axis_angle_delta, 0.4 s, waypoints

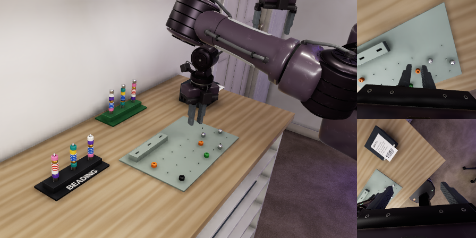R 555 -231 1208, 0 0 -100, -43 -91 0, 110. L 527 94 957, 0 1 -100, -17 -99 -1, 23. Base. Camera -205 831 1509, 65 -59 -47, -63 -77 11

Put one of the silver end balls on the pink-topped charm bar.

right position: 0.0 -0.1 0.0; rotation: 0.99 -0.05 -0.12 0.1
left position: -0.5 -4.4 -2.2; rotation: 0.00 0.03 -1.00 4.3
base: 0.0 0.0 0.0
